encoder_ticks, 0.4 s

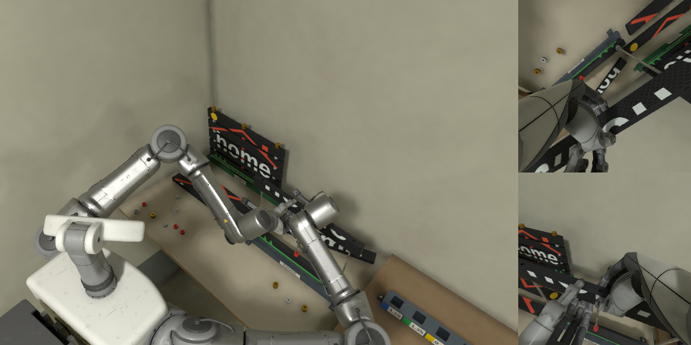R joints 60 70 -42 121 65 -68 82, 666 -218 339, 7 46 -89, 99 -14 0, 16, tips 16 33 134, 26 66 135, 7 66 136, -11 44 71. L joints 116 18 -106 106 49 -69 -57, 664 -166 323, 99 -15 1, -1 0 100, 40, tips 14 -20 134, 26 -76 135, 7 -77 136, -11 -77 132. Torso joints 703. Base. Camera -131 -519 1270, 62 39 -68, 56 -83 4
2726,2846,1567,3426,2790,1278,2983,16,16,33,134,26,66,135,7,66,136,-11,44,71,3363,2250,837,3255,2606,1267,1394,40,14,-20,134,26,-76,135,7,-77,136,-11,-77,132,703,0,0,2048

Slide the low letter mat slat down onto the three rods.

2726,2847,1568,3427,2790,1278,2984,0,20,67,119,22,46,128,6,47,126,-11,44,66,3363,2249,838,3253,2607,1267,1393,42,14,-19,134,26,-77,136,7,-77,136,-11,-77,132,703,0,0,2048
